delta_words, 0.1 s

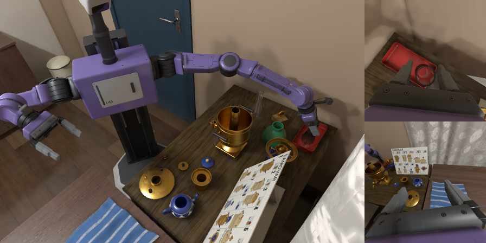R -418 590 480, 79 49 -37, -39 -6 -92, 94. L 563 885 751, 51 85 -15, -33 2 -94, 62. Base. Camera 1024, -5 73 68, 100 7 0

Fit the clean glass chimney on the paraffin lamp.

R right 0 L right 0 tipaway 0 B500500500
